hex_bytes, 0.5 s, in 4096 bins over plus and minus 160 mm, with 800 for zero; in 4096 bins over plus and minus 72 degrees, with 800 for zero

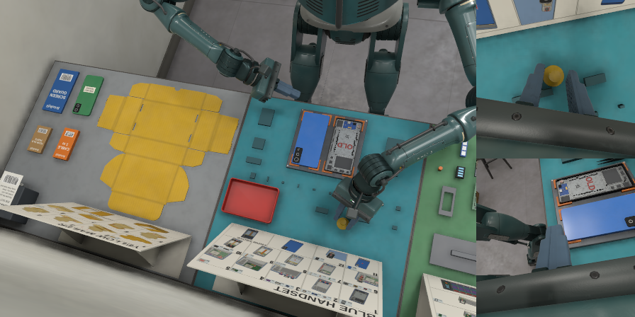R -59 1074 582, 79 57 -24, -29 -1 -96, 0. L 50 1139 226, -34 86 -37, -75 0 67, 30. Base. Camera 1178, -19 92 34, 98 20 0

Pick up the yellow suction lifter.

800800800800800800FF17B47FC8737FC7F37FDFFF800800800
